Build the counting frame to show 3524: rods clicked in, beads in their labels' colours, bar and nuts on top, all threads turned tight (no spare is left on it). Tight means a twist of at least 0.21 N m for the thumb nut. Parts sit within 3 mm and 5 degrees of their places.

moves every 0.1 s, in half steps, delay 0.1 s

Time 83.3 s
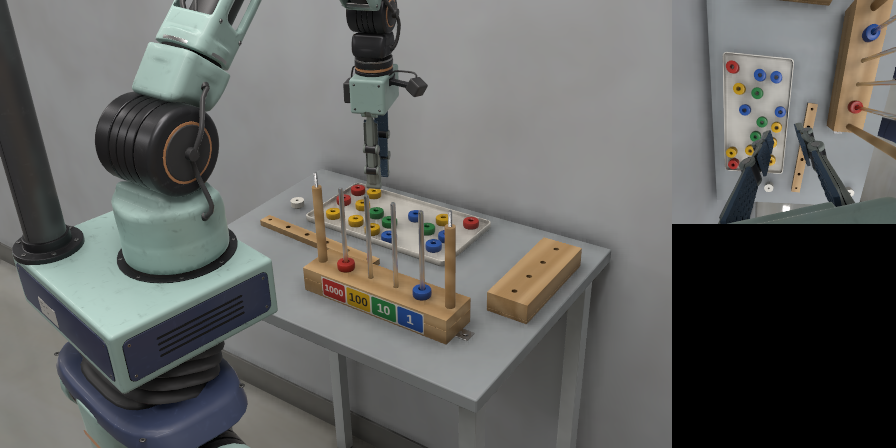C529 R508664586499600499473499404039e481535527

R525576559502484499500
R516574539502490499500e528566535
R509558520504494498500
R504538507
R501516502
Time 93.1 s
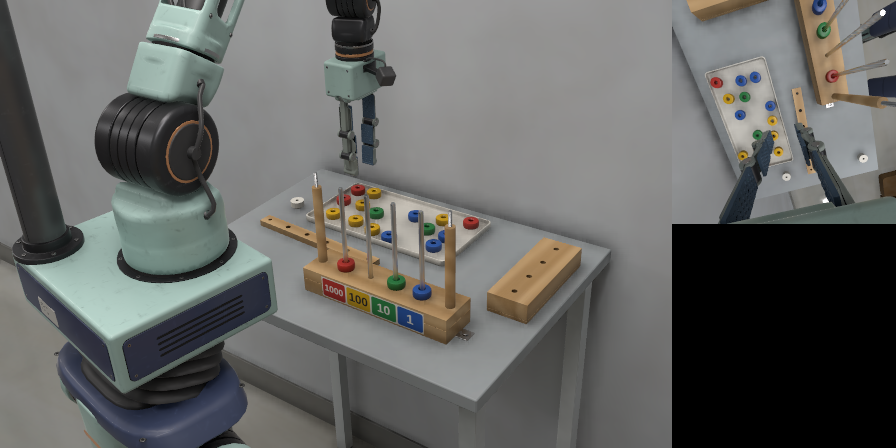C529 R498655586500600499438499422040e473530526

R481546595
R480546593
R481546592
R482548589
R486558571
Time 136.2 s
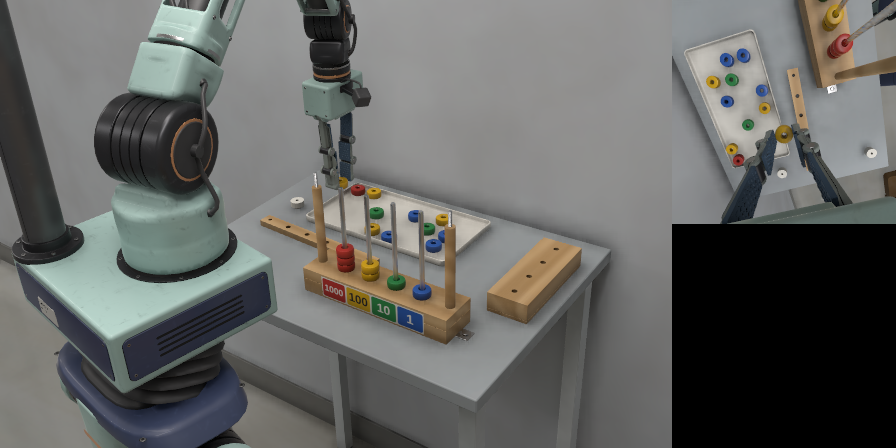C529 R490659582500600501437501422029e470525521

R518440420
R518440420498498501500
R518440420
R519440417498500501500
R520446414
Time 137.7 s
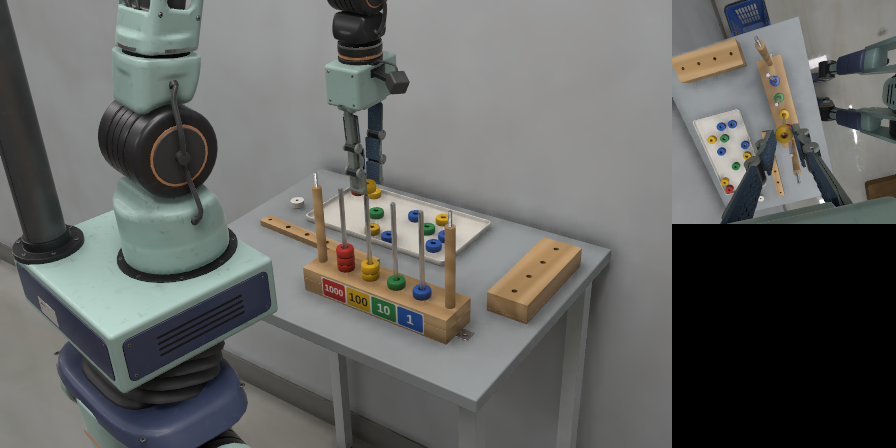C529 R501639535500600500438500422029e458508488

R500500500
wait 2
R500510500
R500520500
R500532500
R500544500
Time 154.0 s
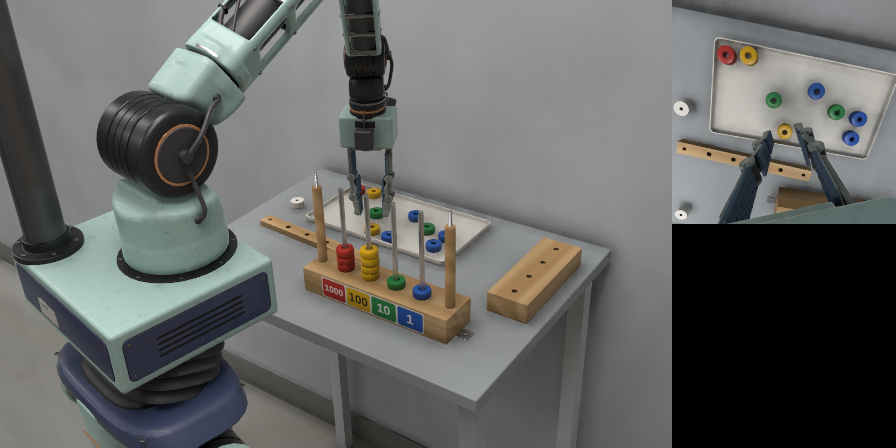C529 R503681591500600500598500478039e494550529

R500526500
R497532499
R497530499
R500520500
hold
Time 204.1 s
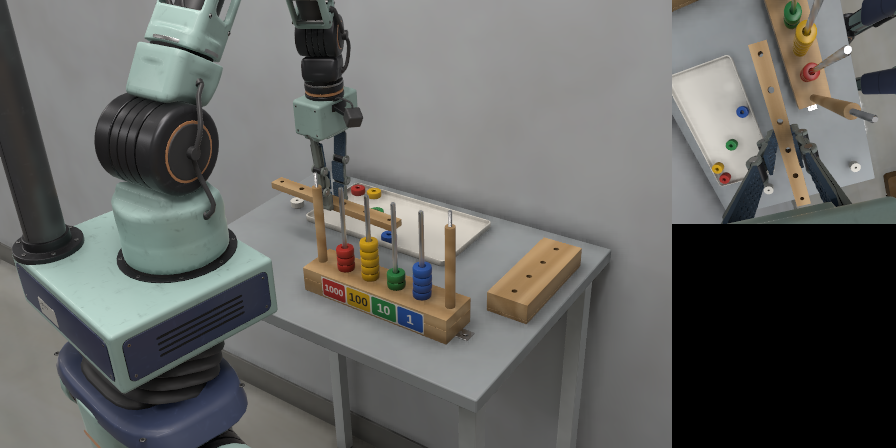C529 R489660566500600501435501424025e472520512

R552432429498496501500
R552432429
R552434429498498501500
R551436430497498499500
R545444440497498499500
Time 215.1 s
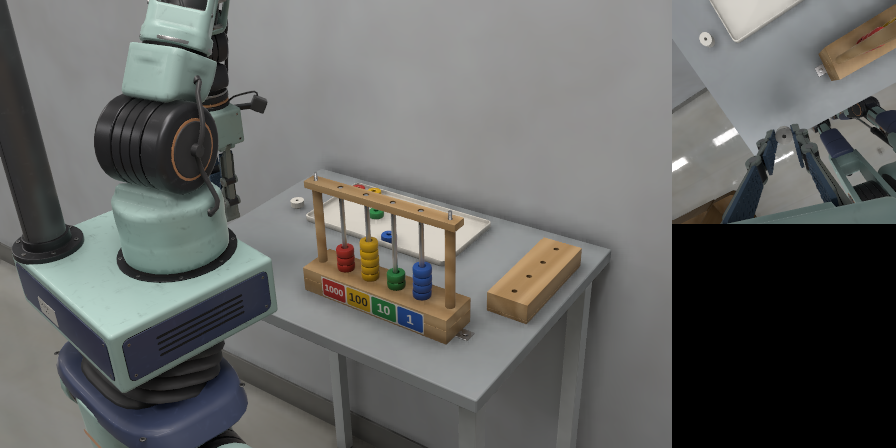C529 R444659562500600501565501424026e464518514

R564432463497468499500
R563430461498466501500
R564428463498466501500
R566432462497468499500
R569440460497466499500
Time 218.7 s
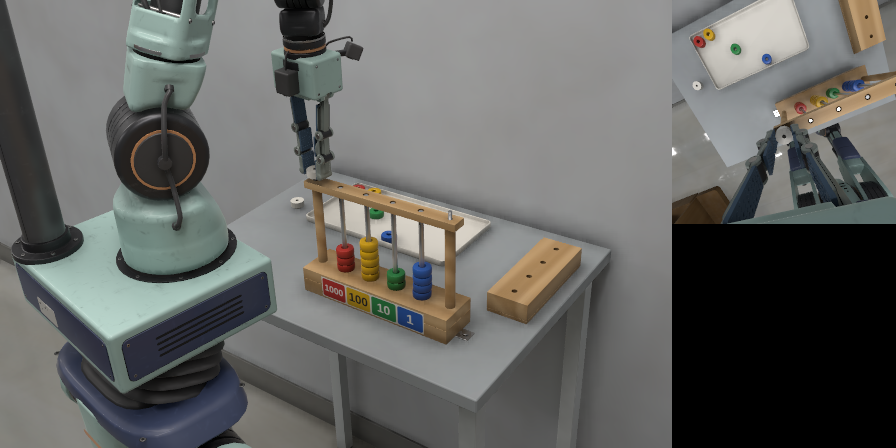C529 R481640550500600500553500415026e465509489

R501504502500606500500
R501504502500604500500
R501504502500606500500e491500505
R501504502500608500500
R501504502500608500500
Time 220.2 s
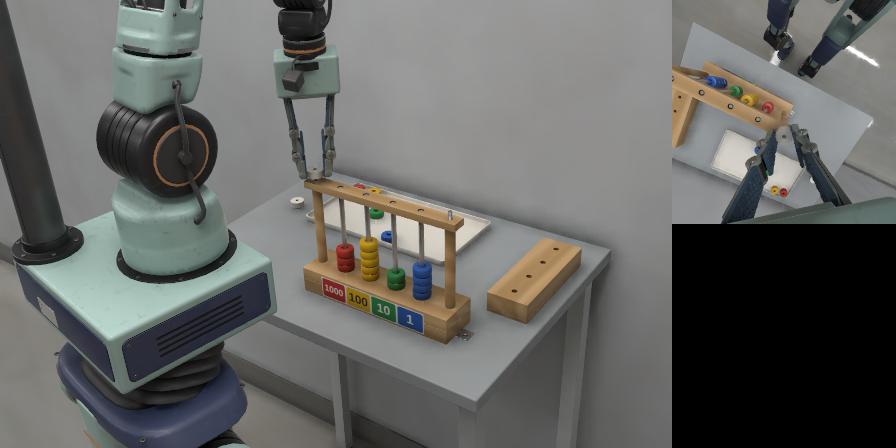C529 R481640550500600500400500493026e457508493

R500500500
hold
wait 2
R501500502500500500511
hold
hold
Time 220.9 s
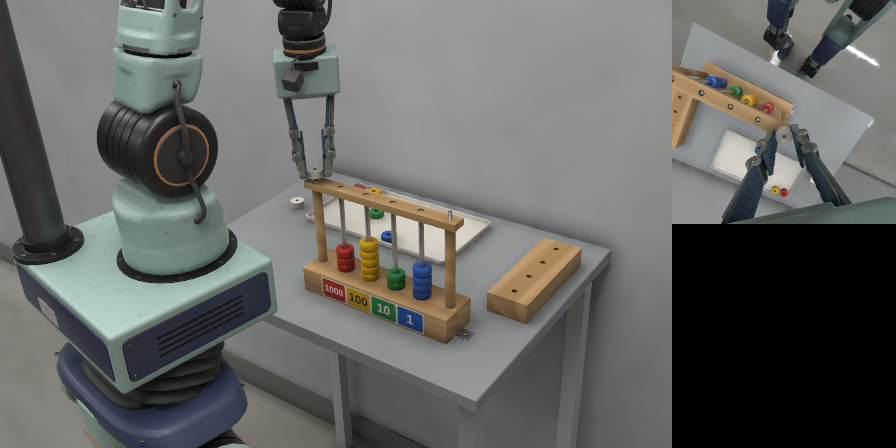C529 R481640550500600500400500493028e457508493

hold
R499500498500496500500
R500502500500464500500
R501502502500424500500
R501502502500402500500
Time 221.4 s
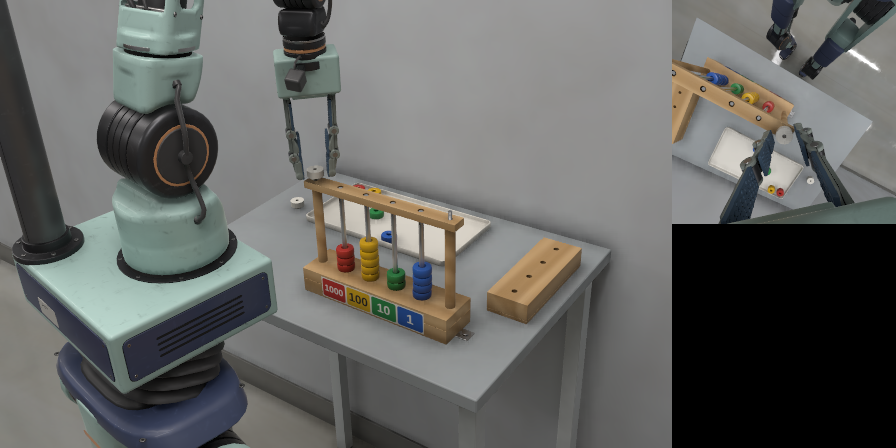C529 R481640550500600500403500474037e458508493

R500500500500396500500
R500500500501396502500
R500500500501396502500
R500500500500396500500
R500500500500394500500
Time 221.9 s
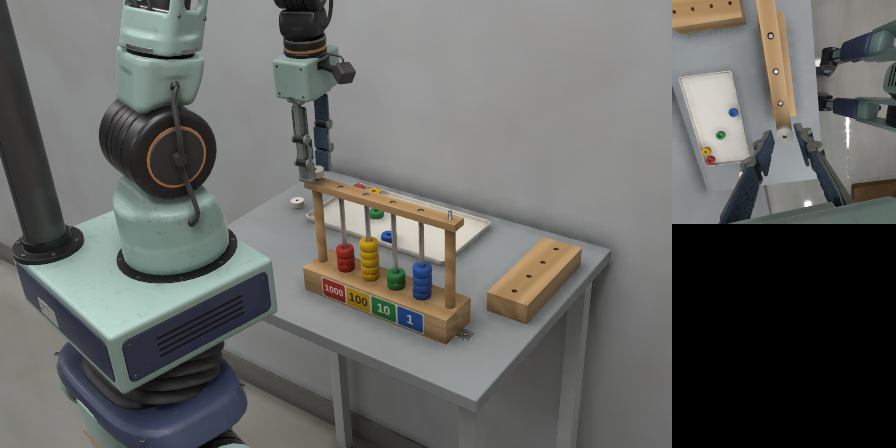C529 R481640551500600500467500406037e460509491

R500500500500396500500e518502491
R500500500500396500500
R500500500500396500500
R500500500500396500500
R500500500500396500500
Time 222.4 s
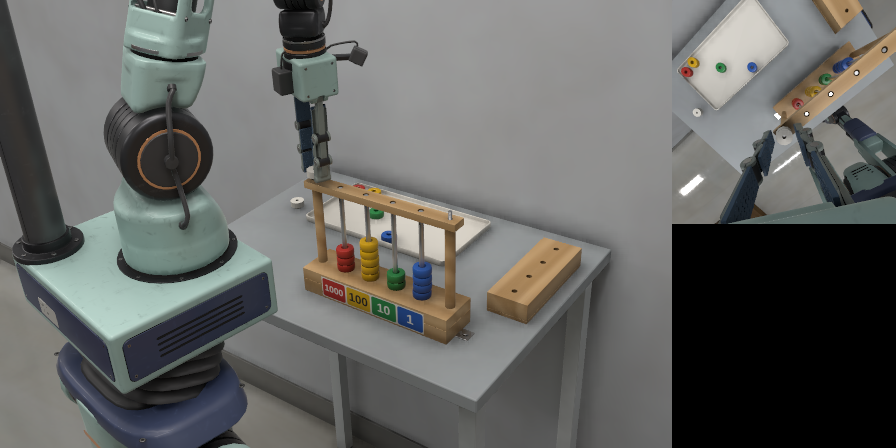C529 R481640551501600500561500421037e464509489

R500500500500396500500
R500500500500396500500e527506488
R499500498498396501500
R502500499498398501500
R500500500500398500500
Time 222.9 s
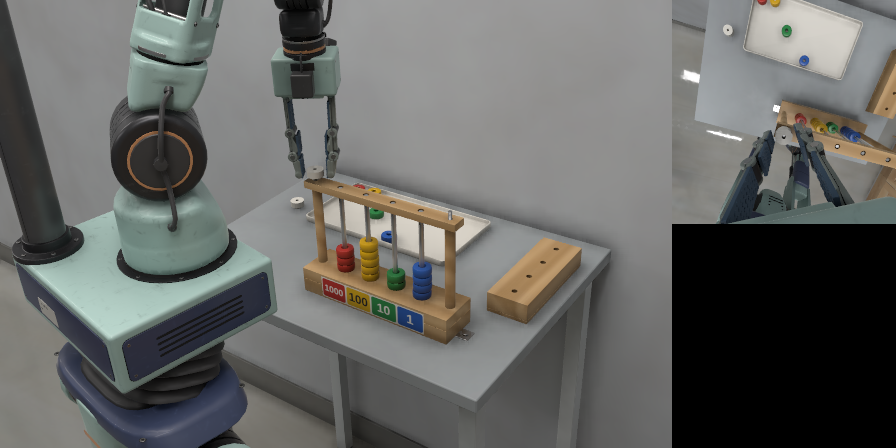C529 R481640550500600500600500508037e471511486

R498500501500396500500
R500500500500396500500e541516483
R501500502501396502500
R500500500500398500500
R500500500500396500500
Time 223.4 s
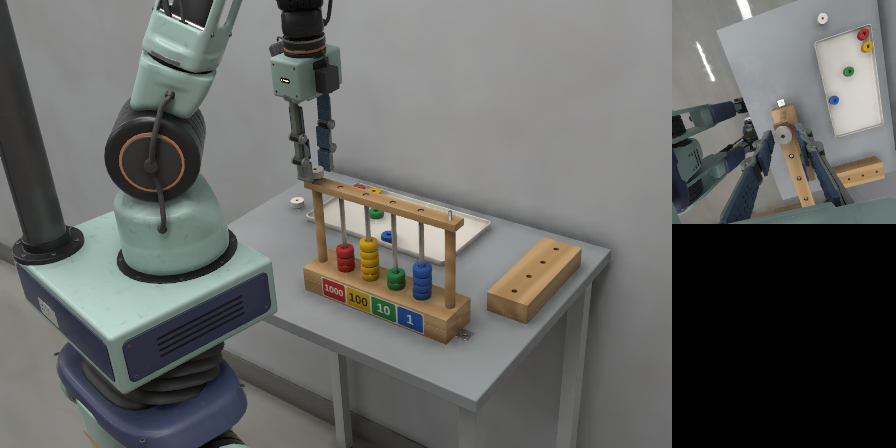C529 R481640551500600500549500587037e482515482

R500500500500396500500
R500500500500398500500e558534480
R500500500500398500500
R500500500500396500500
R500500500500396500500
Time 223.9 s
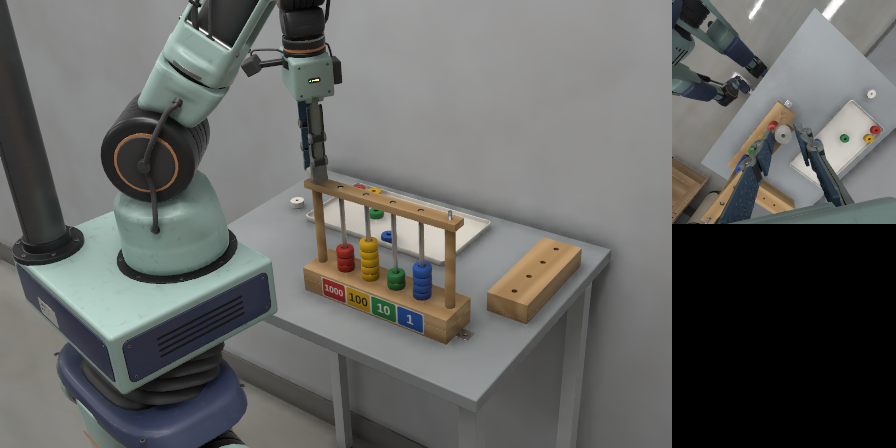C529 R481640550500600500454500589037e497525477

R500500500500398500500
R500500500500400500500
R500500500500432500500
R500500500500474500500
R498500501500496500500
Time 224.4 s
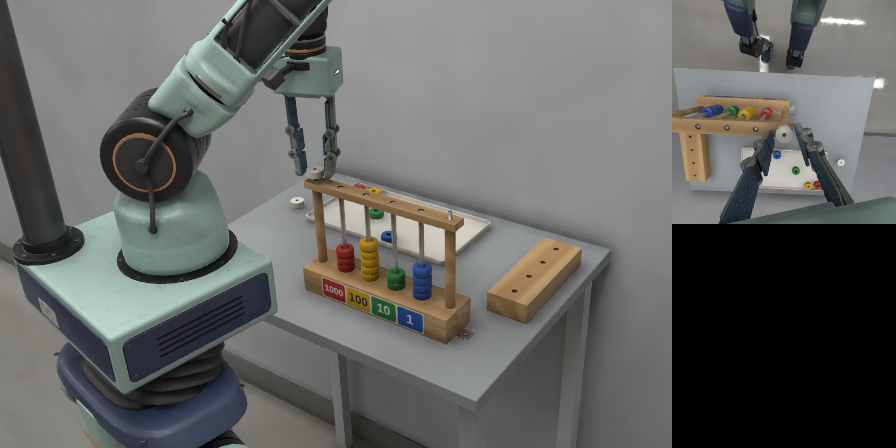C529 R481640550500600500404500529037e506534475

R500500500500500500478
hold
hold
hold
hold
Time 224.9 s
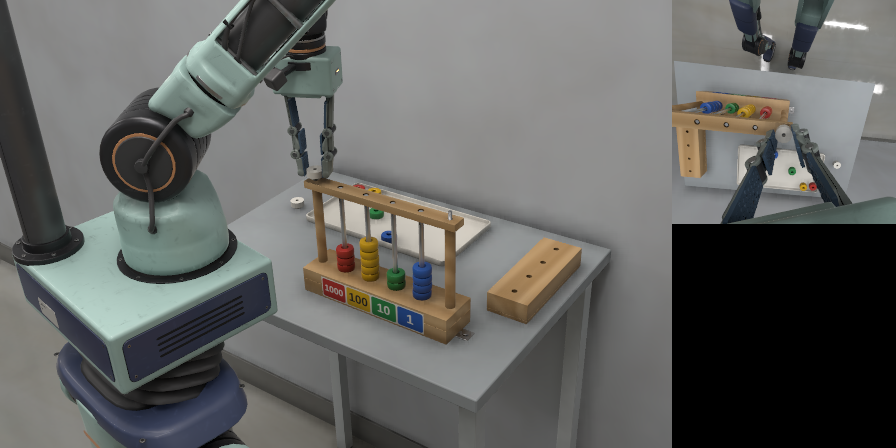C529 R480640551500600500404500529027e506534475

hold
R500500500500544500500
R500500500500588500500
R500500500500604500500
R500500500500606500500
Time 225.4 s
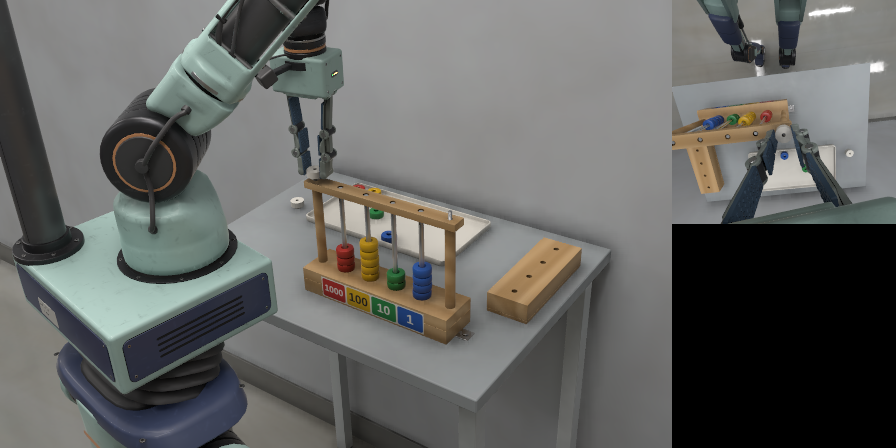C529 R481640550500600500424500566027e499527476

R500502500500604500500e451460515
R498502501500604500500
R498502501500604500500
R498502501500604500500
R498502501500602500500
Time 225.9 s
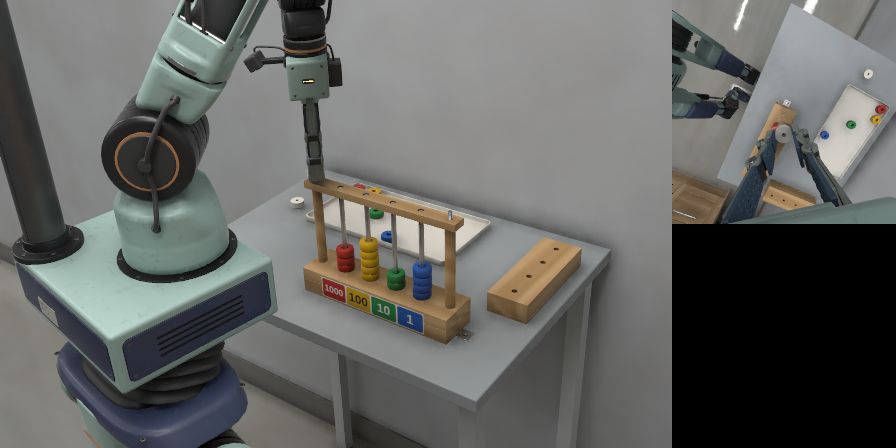C529 R481640550500600500514500599027e484516481

R498502501500602500500
R497502504500604500500
R497502504498604501500e464488517
R499502503500604500500
R499502503500604500500
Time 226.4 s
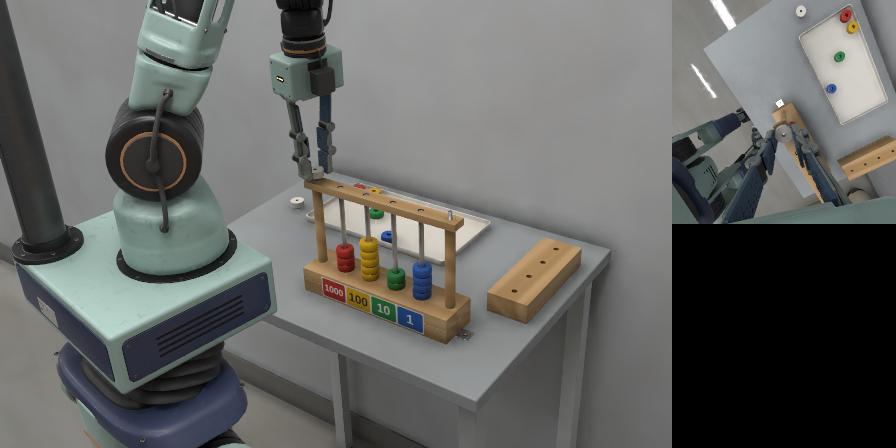C529 R481640550500600500590500543027e472511485

R499502503500604500500
R500502504500604500500
R500502504500602500500
R500502504500604500500e487496509
R502502504500604500500
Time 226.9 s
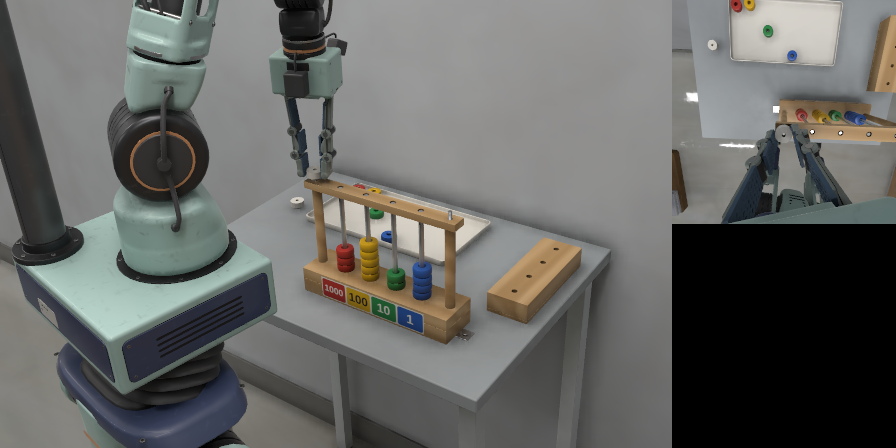C529 R480640550500600500585500448027e465510489

R502502504500604500500
R502502504499602498500
R501502502499604498500
R503502501499604498500
R503502501499604498500
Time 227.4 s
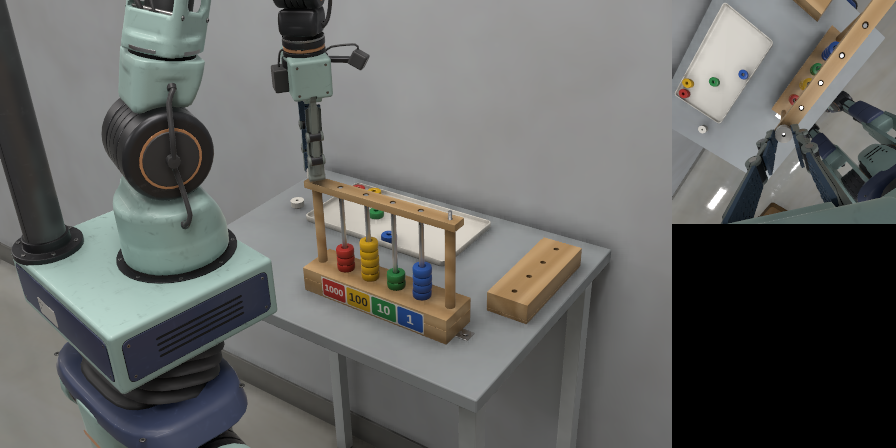C529 R480640550500600500503500400027e460509491

R503502501499604498500
R503502501500604500500
R502502499500604500500
R502502499499604498500
R502502499497604499500e497500504
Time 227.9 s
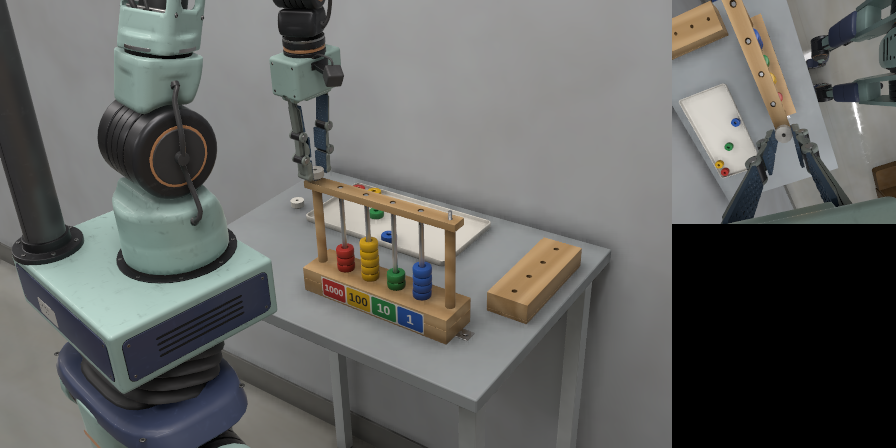C529 R480640551500600501418500442027e457508492

R502502499500598500500
R501502497500560500500
hold
hold
hold
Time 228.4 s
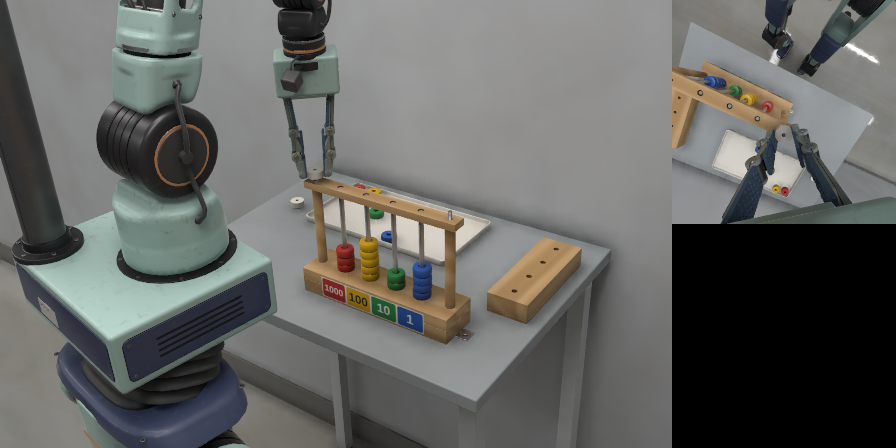C529 R481640551500600501400500495027e457508492

R501502497498500501510
hold
R500502500500500500500
hold
R498500501500476500500
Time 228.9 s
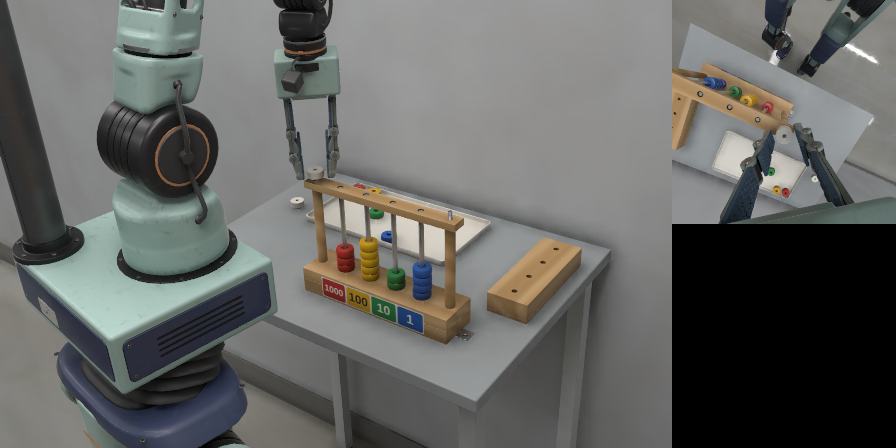C529 R481640551500600500400500495037e457508493

R500500500500434500500
R500500500500406500500
R500500500500396500500
R500500500500396500500
R500500500500396500500
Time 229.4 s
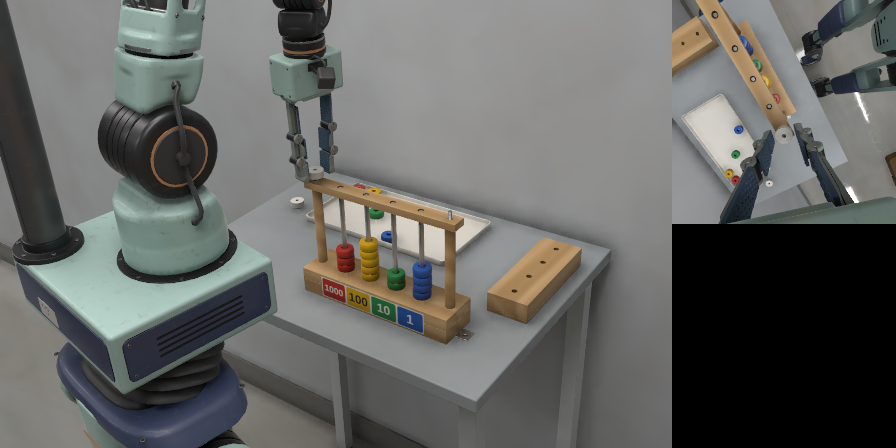C529 R481640551500600500435500424037e459509492

R500500500500396500500e516502491
R500500500500396500500
R502500499500396500500
R500500500500396500500
R500500500501398502500
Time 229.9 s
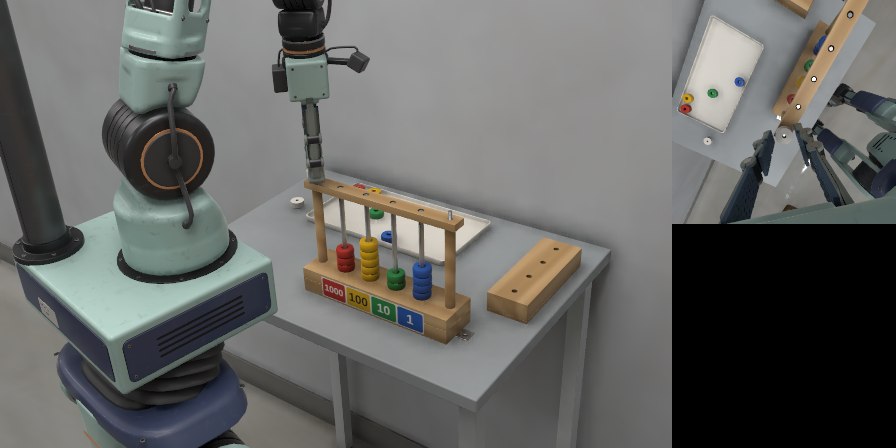C529 R481640550501600500528500404037e462509490

R500500500500396500500
R500500500500396500500
R500500500500396500500e525504491
R500500500500398500500
R500500500500398500500
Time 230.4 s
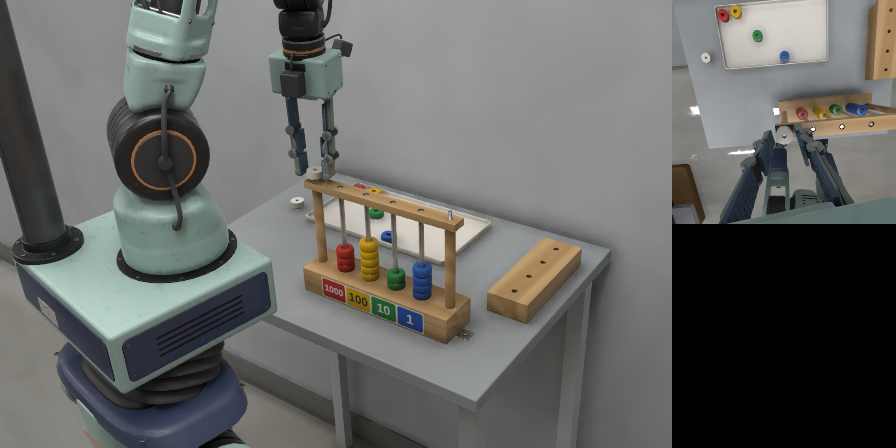C529 R481640550500600501596500471037e467510488

R500500500500396500500
R500500500500396500500e534510486
R500500500500396500500
R500500500500396500500
R500500500500396500500
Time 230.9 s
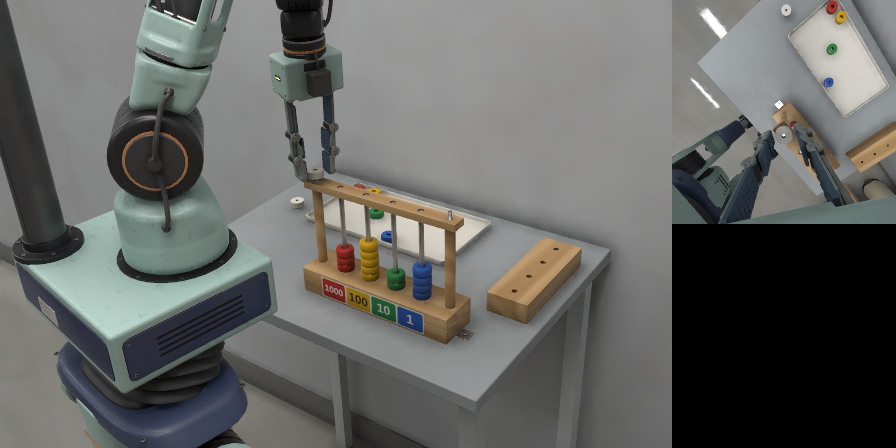C529 R481640550500600500577500563037e476512484

R501500502500396500500
R500500500500396500500e551526481
R500500500500398500500
R502500499500398500500
R500500500500396500500
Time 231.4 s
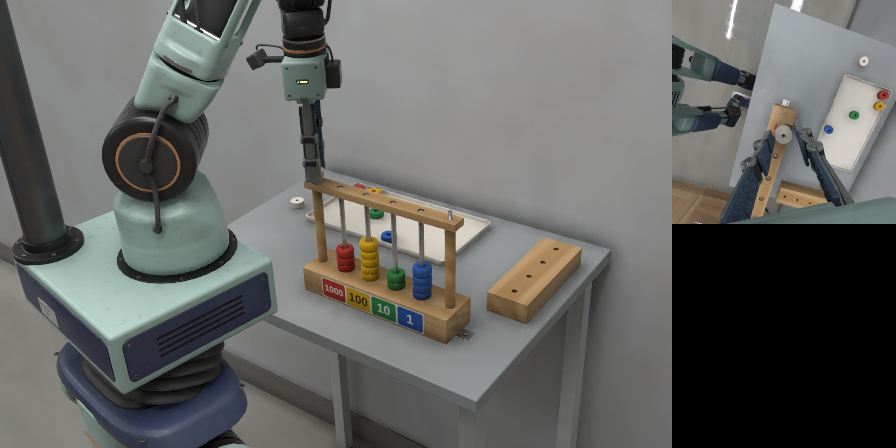C529 R481640550500600500489500599037e489519479

R500500500500396500500
R500500500500396500500
R500502500500396500500
R500502500500396500500
R500500500500420500500
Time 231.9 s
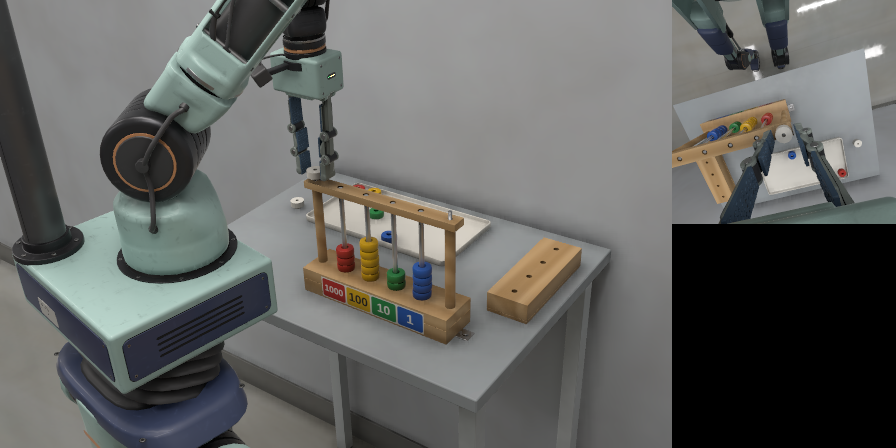C529 R481640550500600500411500546037e503531476

R500500500500462500500e520522496
hold
hold
R500500500500502500478
hold
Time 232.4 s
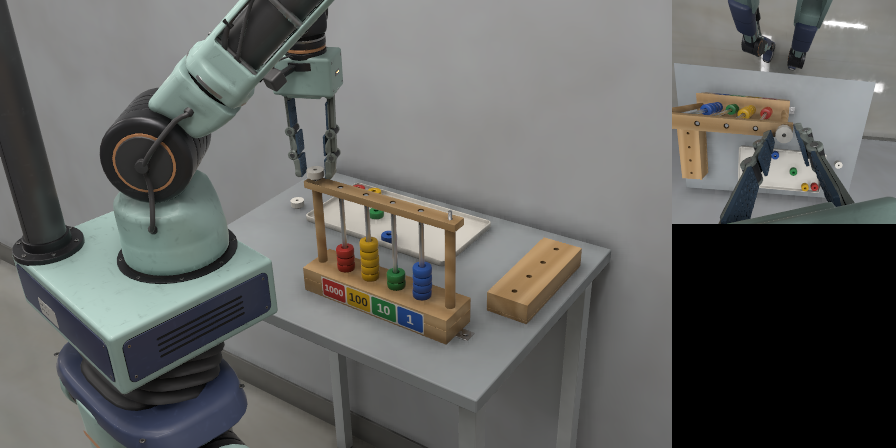C529 R481640550500600500405500530037e506533475

hold
hold
hold
hold
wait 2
R500500500500544500500
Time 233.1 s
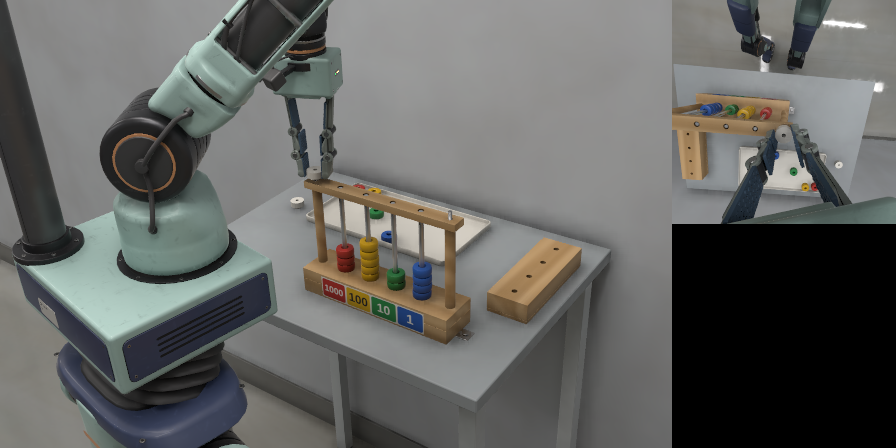C529 R480640550500600500405500531027e506533475

R500500500500588500500
R500500500500602500500
R500500500500602500500
R500500500500604500500
R500500500499604498500
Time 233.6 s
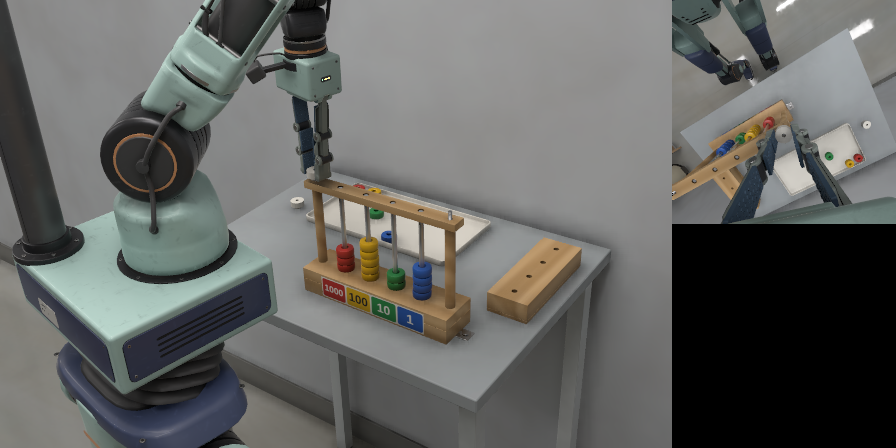C529 R481640550500600500457500590027e493522478

R498500501499604498500e450466520
R498500501500604500500
R498500501500604500500
R499500503500604500500
R499500503500604500500
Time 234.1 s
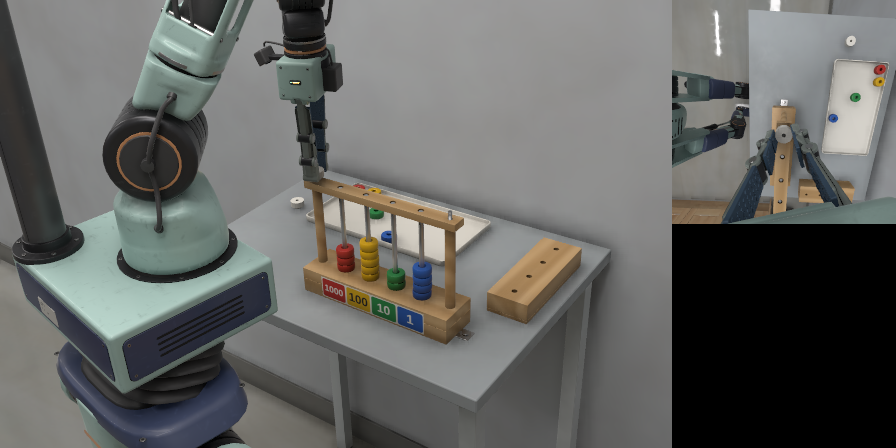C529 R481640550500600500552500585026e479514483

R499502503500604500500
R499502503498606501500
R499502503498606501500
R499502503500604500500
R499502503500602500500e481496510
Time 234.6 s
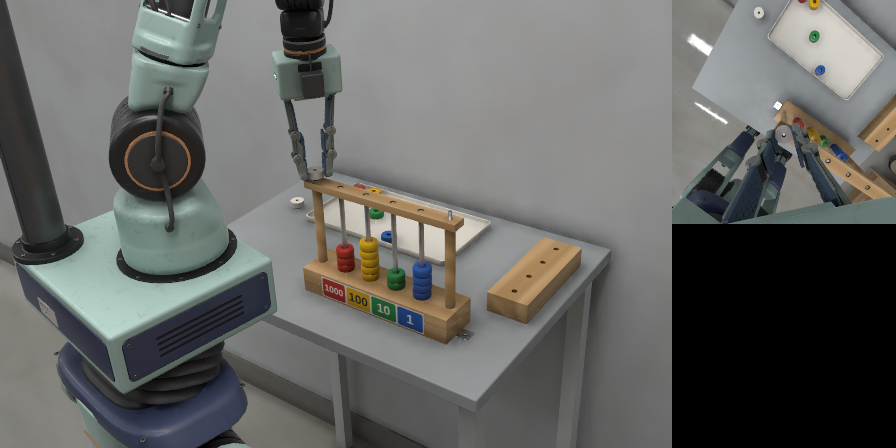C529 R481640550500600500600500503026e468510487

R499502503500604500500
R501502502500604500500
R501502502500604500500
R501502502500604500500
R501502502500604500500
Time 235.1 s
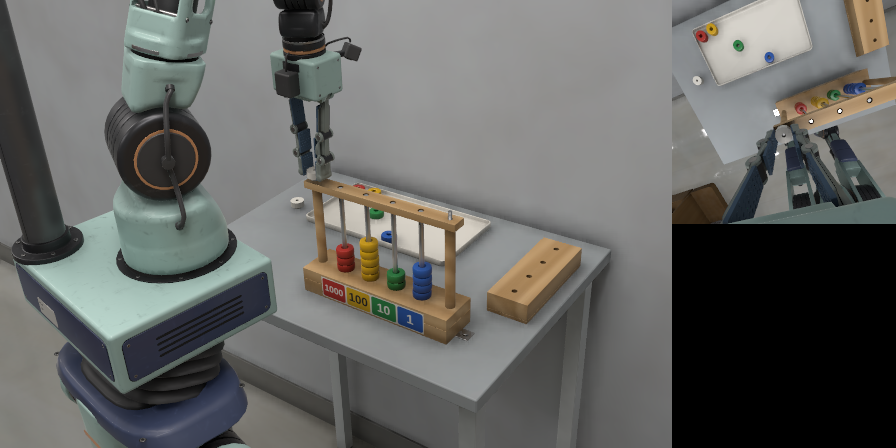C529 R480640550500600500557500418026e463509490

R501502502500604500500
R501502502500604500500
R503502501500604500500
R503502501499602498500
R503502501499604498500e496500505
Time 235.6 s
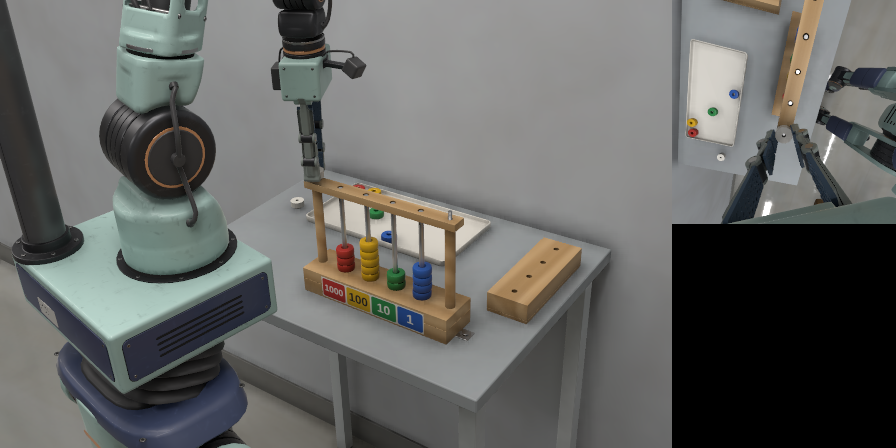C529 R480640550500600501463501407026e459508492

R502502499500604500500
R502502499500604500500
R502502499498604501500
R502502499498596501500
R500502500499560498500
